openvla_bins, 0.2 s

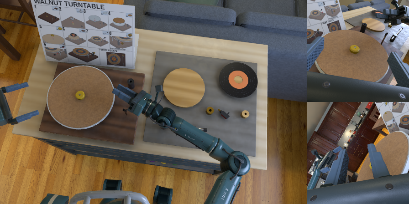R -132 -47 1000, -86 -51 6, 29 -39 87, 34. L -442 -11 951, 87 -34 37, 45 85 -28, 108. Base. Camera 1137, 0 -31 -95

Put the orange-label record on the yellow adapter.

158 127 128 119 115 152 78 128 128 128 128 128 128 251 128 128 128
